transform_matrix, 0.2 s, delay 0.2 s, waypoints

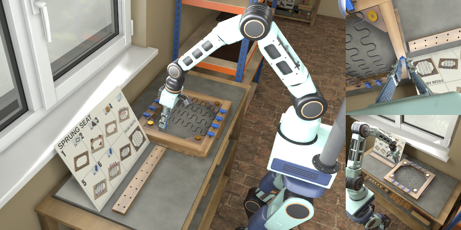R 556 49 140, 18 0 -98, -1 100 0, 15. Base. Camera 115 1137 1070, 28 -75 -60, -92 -38 5
matrix: -0.984 -0.009 0.177 0.556 -0.009 1.000 0.000 0.049 -0.177 -0.002 -0.984 0.140; gripper: 0.015
base: 0.000 0.000 0.000

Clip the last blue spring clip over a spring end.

matrix: -0.985 0.000 0.172 0.586 0.001 1.000 0.005 -0.042 -0.172 0.005 -0.985 0.146; gripper: 0.007
